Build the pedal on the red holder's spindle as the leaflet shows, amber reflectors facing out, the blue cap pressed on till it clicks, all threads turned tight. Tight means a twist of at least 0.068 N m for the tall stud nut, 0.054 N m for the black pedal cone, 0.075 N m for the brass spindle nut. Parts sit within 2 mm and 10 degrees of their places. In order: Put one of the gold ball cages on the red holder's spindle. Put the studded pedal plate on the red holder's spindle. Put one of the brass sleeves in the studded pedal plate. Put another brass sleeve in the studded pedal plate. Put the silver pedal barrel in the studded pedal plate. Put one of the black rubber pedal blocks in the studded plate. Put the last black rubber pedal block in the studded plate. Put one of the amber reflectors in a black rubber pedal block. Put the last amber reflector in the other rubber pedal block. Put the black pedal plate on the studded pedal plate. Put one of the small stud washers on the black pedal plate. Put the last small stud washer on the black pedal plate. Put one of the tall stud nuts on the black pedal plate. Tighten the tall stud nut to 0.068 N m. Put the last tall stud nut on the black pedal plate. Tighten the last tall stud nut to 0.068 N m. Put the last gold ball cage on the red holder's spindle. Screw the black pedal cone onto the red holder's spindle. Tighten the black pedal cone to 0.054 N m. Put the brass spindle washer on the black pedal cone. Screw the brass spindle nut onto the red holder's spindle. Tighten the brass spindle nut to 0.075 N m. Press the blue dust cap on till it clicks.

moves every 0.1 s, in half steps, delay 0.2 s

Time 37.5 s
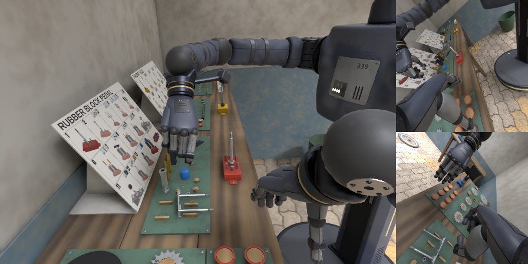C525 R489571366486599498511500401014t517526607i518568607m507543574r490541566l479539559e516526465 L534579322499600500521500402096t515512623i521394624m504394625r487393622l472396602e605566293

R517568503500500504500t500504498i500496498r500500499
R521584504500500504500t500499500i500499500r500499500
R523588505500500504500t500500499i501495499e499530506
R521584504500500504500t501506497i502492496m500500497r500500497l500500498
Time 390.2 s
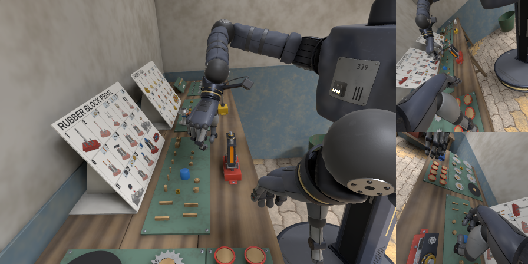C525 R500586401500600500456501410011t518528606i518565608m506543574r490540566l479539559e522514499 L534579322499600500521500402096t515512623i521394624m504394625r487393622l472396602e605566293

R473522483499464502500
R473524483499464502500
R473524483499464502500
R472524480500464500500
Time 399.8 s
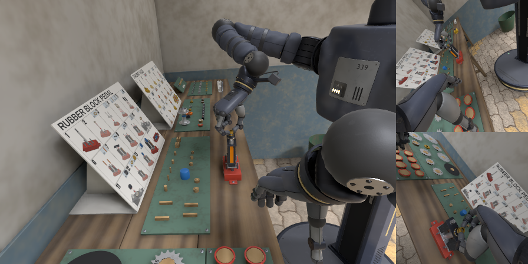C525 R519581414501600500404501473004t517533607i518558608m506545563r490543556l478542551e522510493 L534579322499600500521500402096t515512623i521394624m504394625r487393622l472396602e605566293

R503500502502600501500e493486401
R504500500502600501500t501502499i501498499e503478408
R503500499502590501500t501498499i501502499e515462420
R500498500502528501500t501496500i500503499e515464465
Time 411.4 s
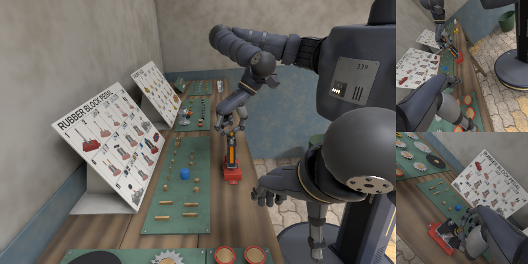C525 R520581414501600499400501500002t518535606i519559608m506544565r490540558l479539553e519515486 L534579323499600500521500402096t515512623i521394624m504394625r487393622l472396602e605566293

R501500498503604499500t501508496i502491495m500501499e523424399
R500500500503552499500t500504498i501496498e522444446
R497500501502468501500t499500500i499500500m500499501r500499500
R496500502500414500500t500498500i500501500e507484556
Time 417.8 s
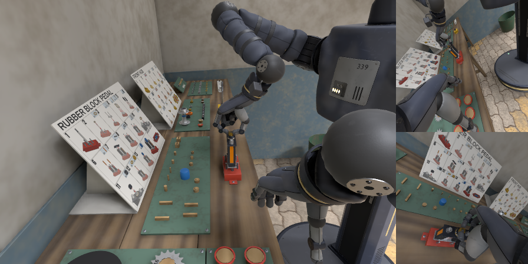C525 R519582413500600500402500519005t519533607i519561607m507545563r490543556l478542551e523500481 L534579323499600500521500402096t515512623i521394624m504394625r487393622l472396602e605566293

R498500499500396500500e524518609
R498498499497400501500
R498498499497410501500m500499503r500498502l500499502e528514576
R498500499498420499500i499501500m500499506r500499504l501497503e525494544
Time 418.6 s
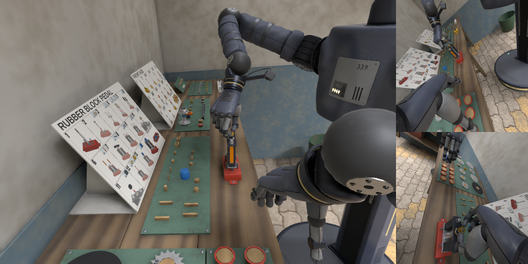C525 R519582413500600501452501412007t518531606i518562607m507544568r490541559l479539554e531503509 L534579322499600500521500402096t515512623i521394624m504394625r487393622l472396602e605566293

R500500500500500500500m500500502r500499505l500500502
Rm500500502r500500502
Rr500500501l501500502
R500500500500488500500t500502500i500499500r500500501
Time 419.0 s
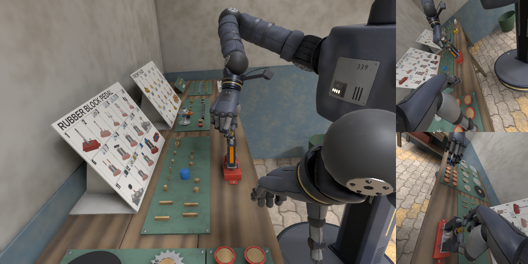C525 R519582413500600500455500411007t518531607i518563608m507543572r490540565l478539557e531503510 L534579323499600500521500402096t515512623i521394624m504394625r487393622l472396602e605566293

R500500500500466500500t500505498i501495498m499500500r500500499
R498500499500450500500t499502500i500497500r500500501e494528513
R499500497498448499500t500503498i501496498r500500499e487558520
R498500499498482499500t501510495i502492496m500500498r500501498l500500498
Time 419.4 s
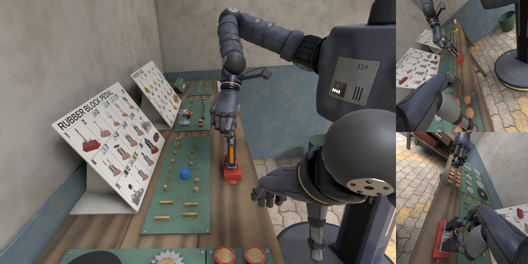C525 R519582413500600501471501404004t518533606i518560607m506543574r490540565l479539559e531505511 L534579322499600500521500402096t515512623i521394624m504394625r487393622l472396602e605566293

R499500502500530500500t502517490i503486491m501500497r500500497e501508503
R502500501502556501500m501500497r500500497l501500497e497518505
R502500501502566501500t501516491i502485492m500500497r500500497e488534500
R500500500500576500500t501515492i503486492m500500497r500500497l501501498
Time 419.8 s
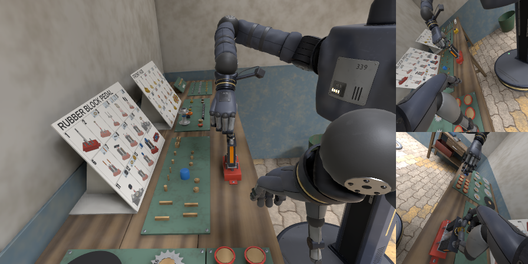C525 R519582413500600500476500403001t518535606i519559607m506543572r490541564l479539558e530510513 L534579323499600500521500402096t515512623i521394624m504394625r487393622l472396602e605566293

R500500500499584502500t501514493i502487493m500500497r500500497l501501498
R501500498500592500500t501512493i501488493m500500497l500500498
R500500500500600500500t501511494i502489494m500500497r500501497l500500498e467480409
R500500500502604501500t501510494i502491494m500500497l500500498
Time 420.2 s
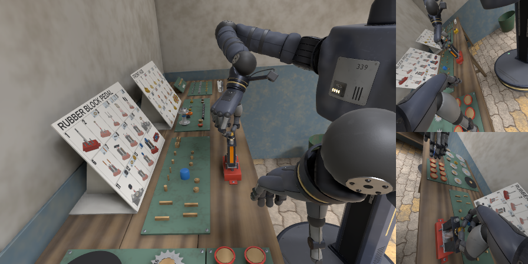C525 R519582413500600500429500430001t518535606i518559607m507543568r490540561l479540555e527514509 L534579323499600500521500402096t515512623i521394624m504394625r487393622l472396602e605566293

R500500500502604501500t501509495i502492495m500500497r500501498l500501498e473484384
R500500500502604501500t501508496m500501498r500501498
R503500499503604499500i501493496l500501499e489494397
R504502498503604499500m500502499r500501499l500501499e508460401
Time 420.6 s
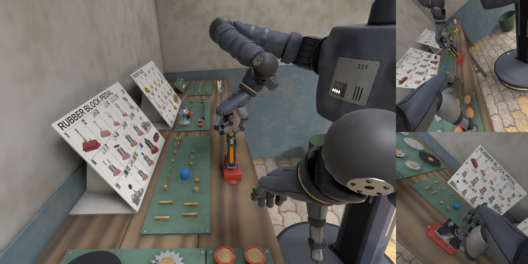C525 R519582414500600499400500508002t516534606i519559607m507543564r490541558l479540552e519510483 L534579322499600500521500402096t515512623i521394624m504394625r487393622l472396602e605565293

R502502497503590499500t503507497i501495498m500501499e525430414
R499500497502518501500t502502500i501499500m500499500e523446467
R497500498500440500500t500499500i500501500r500499500l500499501
R496502502501404498500t499496501i500502500m500499501e504490569
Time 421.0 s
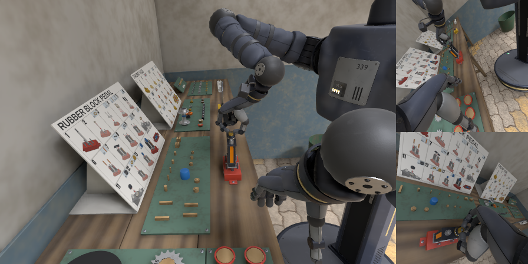C525 R520582414500600499425500566002t514535606i518558607m506545563r490542556l478541551e522503468 L534579323499600500520500402096t515512623i521394624m504394625r487393622l472396602e605566293

R498502503501396498500t499496501
R497500501500396500500t500498500i500502500e512502602
R498500499500396500500
R500500500500396500500m500500503r500500503l501500502e522518613
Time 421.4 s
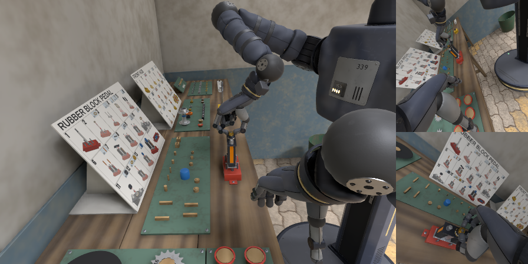C525 R519582413500600500401500514006t515532607i519561607m507544564r490541557l478540552e523500480 L534579323499600500521500402096t515512623i521394624m504394625r487393622l472396602e605566293

R499500502500398500500t501500500m500500505l501499502
R499498502498408499500i499501500m500500506r500499503l501498503
R498500499498418499500t501500500m500500505r500500502e526496549
R499500497497432501500t501500500m500500504r500500502l500499502
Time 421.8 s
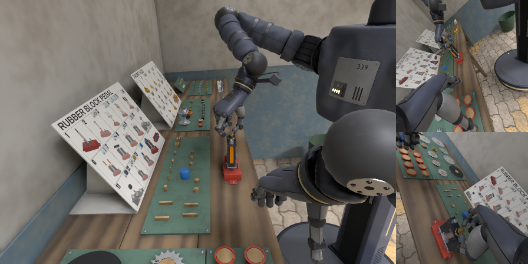C525 R519582413500600501425501434007t516531606i519562607m506544567r490541559l479540554e529504506 L534579323499600500521500402096t515512623i521394624m504394625r487393622l472396602e605566293

R499498497497462501500t501500500r500500502l500500502
Rt501500500m500500502
Rm500500502r500500502l501500502
hold
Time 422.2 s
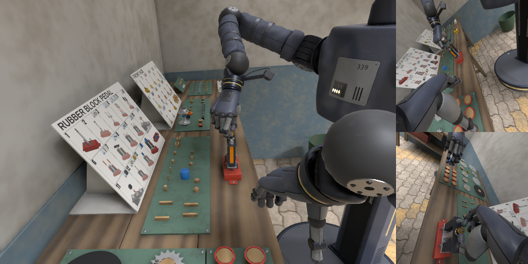C525 R519582413500600500455500411007t517531606i518563607m507543572r491541561l479538556e531502509 L534579322499600500521500402096t515512623i521394624m504394625r487393622l472396602e605566293

R500500500500510500500r500500502l500500502
R502500501501542498500m500500501r499500502e485530498
R502498501500570500500e474538481
R499498502499588502500r500500502l500501501
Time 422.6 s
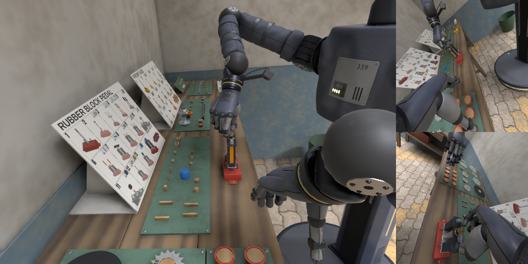C525 R519582413500600500453500412007t517531606i518563607m507543573r491540564l479538558e531502509 L534579323499600500521500402096t515512623i521394624m504394625r487393622l472396602e605566293

R500498500500592500500
R501498498502564501500r500500501
R501498498502526501500
R502500501502506501500
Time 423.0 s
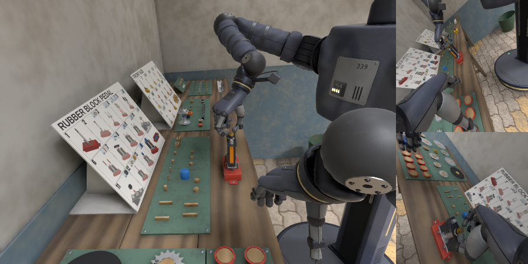C525 R519581413501600499409500460007t517531606i518563607m507543574r490540566l478539560e524506498 L534579323499600500521500402096t515512623i521394624m504394625r487393622l472396602e605566293

Rt500502500i500498500
Rt500505500i500496501
hold
Ri500495500
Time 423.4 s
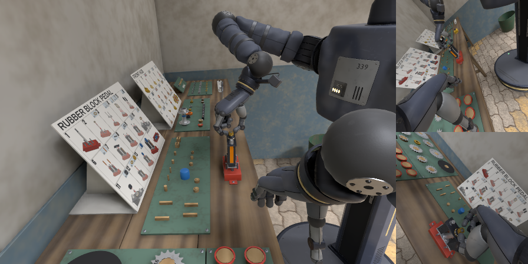C525 R519581414500600500406500465006t517532606i518562607m507543574r490540566l478539560e524506496 L534579323499600500521500402096t515512623i521394624m504394625r487393622l472396602e605566293

Rt501498500i501494500
Rt501500499i501498499
Rt502507496i502492495m500500498r500500498l501500498
Rt502515492i503488491m500500497r500500497
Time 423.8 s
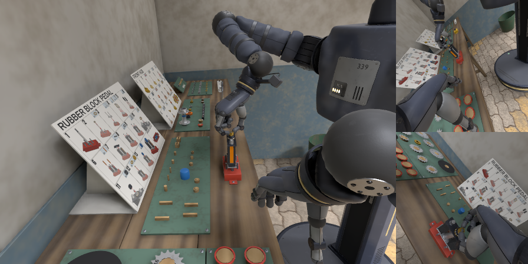C525 R519581413500600500406500465003t517533607i518558609m507543574r490540566l478539560e524506496 L534579323499600500521500402096t515512623i521394624m504394625r487393622l472396602e605566293

R500500500500502500500t502516491i503486491m500500497l501500497
R500500500500518500500t502517490i503484490m500500497r500500497e498490480
R502500501500538500500m500500497r500500497l501500497
R502500501500548500500m500500497
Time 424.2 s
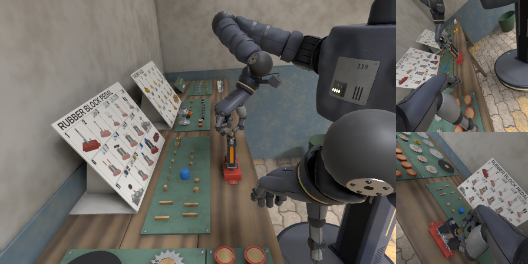C525 R519581413500600500406500467002t517534606i518557608m507543571r490540563l479539557e524505495 L534579323499600500521500402096t515512623i521394624m504394625r487393622l472396602e605566293

R502500501500550500500t503517490m500500497r500500497l500500498
R502500501500550500500m500500497l500500498e493492444
R502500501500550500500
R502500501500552500500m500500497r500501497l500501498
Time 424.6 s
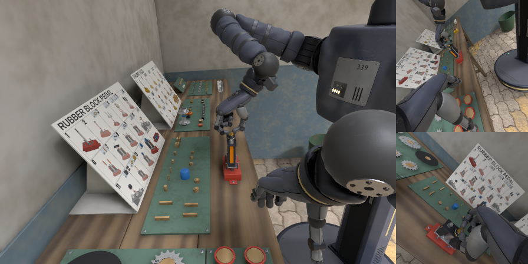C525 R519581413500600500400500497001t516534606i519557608m507543568r490540561l479539555e522504487 L534579322499600500521500402096t515512623i521394624m504394625r487393622l472396602e605566293

R502500501500550500500
R502500501500534500500
Rt506515492i502486491m500501499r500501499l500501499
R502500504501500498500t503506497i500494497
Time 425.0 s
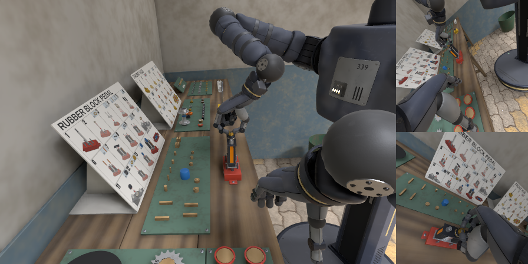C525 R519581413500600499406500534002t513534607i519558608m507543564r490541557l479540552e521504476 L534579322499600500521500402096t515512623i521394624m504394625r487393622l472396602e605566293

R502502504501494498500t501499500i500501500m500500501r500500501l500500501
R502502504500470500500t501498500i500502500r500499501l500499501e504494524
R501502503500438500500t501496500i501503500
R497498501500422500500t500496502i500503500
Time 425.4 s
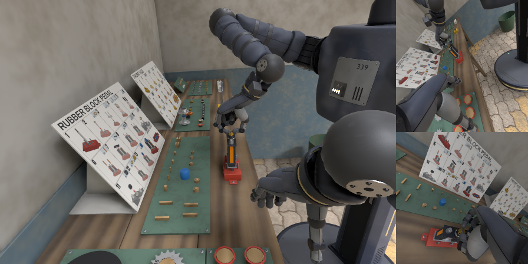C525 R519581413500600500406500535003t513534606i519559608m507544564r490541557l478541552e521503477 L534579322499600500521500402096t515512623i521394624m504394625r487393622l472396602e605566293

R497500501500420500500t501498500i500504500m500500501r500500501l501500501e513506581
R498500499500420500500t502500500i499502500m500500505r500500503
R501498498498422499500t503501499i499501499m500500506r500500504l501498503
R500498500497448501500m500500506l500499505
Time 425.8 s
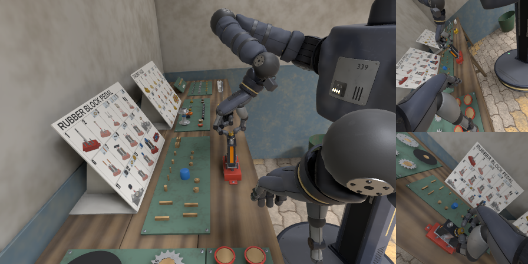C525 R519582414500600501401500487008t513530607i519562609m507544565r490540558l478540553e523504489 L534579323499600500521500402096t515512623i521394624m504394625r487393622l472396602e605566293

R499498502497478501500t502501500m500500505
Rr500500502
Rt501500500l500500502
R501500498500502500500r500500502e501492494
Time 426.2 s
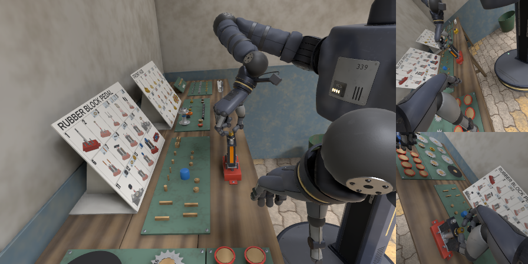C525 R519581414500600500413500450007t516531607i518563608m507543572r490540562l479539557e526507501 L534579323499600500521500402096t515512623i521394624m504394625r487393622l472396602e605566293

R500500500500520500500r500500502e495490474
R500500500500544500500r500500502
R500500500500556500500
R501500498500556500500e488488436
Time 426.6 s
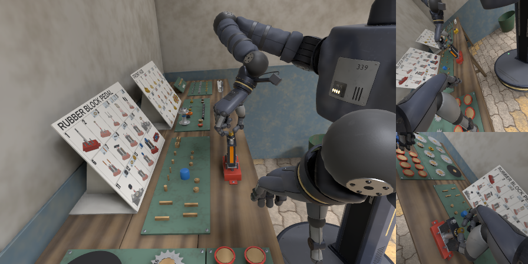C525 R519581414500600500409500460007t517531607i518563608m507543574r490540565l478539559e524506497 L534579323499600500521500402096t515512623i521394624m504394625r487393622l472396602e605566293

R502500501502538501500
hold
R502500501500502500500
Rt500503500i500498500
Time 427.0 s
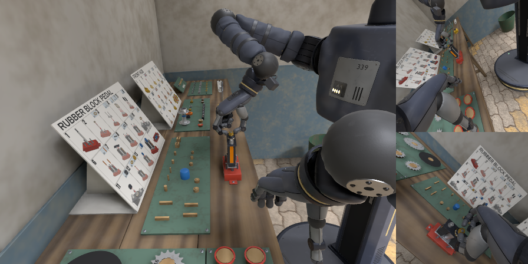C525 R519581413500600500400500492007t517531607i518563608m507543574r490540565l478539559e523504488 L534579322499600500521500402096t515512623i521394624m504394625r487393622l472396602e605566293

R500500500t500505500i500495500
hold
Rt500498500i500495500
Rt500499499i500499500
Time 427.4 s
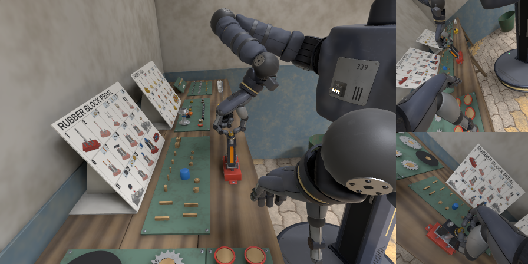C525 R519581413500600500400500492003t517533607i518560608m507543574r490540565l478539559e523504488 L534579322499600500521500402096t515512623i521394624m504394625r487393622l472396602e605566293

Rt501506496i501493496m500500499r500500499l501500499
Rt502514492i503488492m500500497r500500497l501500497
Rt502516491i503486491
R500500500500502500500m500500497r500500497
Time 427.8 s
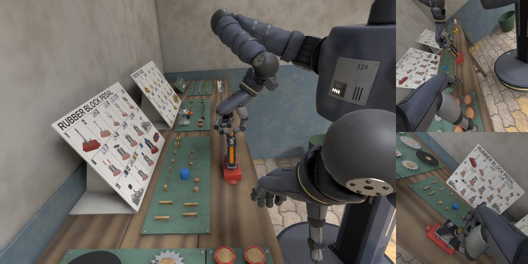C525 R519581414500600500400500492003t517533606i518558608m507543574r490540565l479539559e523504488 L534579323499600500521500402096t515512623i521394624m504394625r487393622l472396602e605566293

R501500498500516500500t502517491i500484490m500500497r500500497l501501498
R500500500500536500500m500500497l501501498
R500500500500548500500m500500497r499500497l500501498
R502500501500552500500m500500497r499500497l500500498e497496448
